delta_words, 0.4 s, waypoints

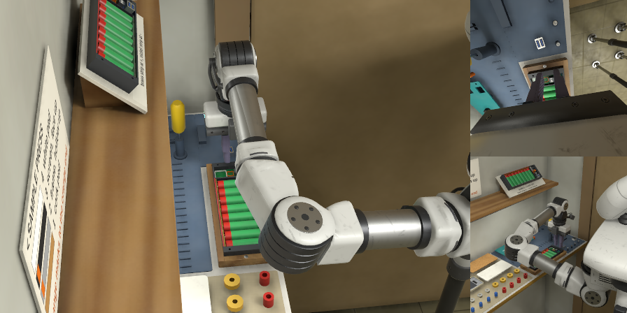R -1 971 1049, 0 100 0, 99 0 14, 20. Camera 1021, 0 68 73, 100 0 0

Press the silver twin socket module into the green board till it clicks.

R left 11 down 15 away 55 ccw 4 open 5
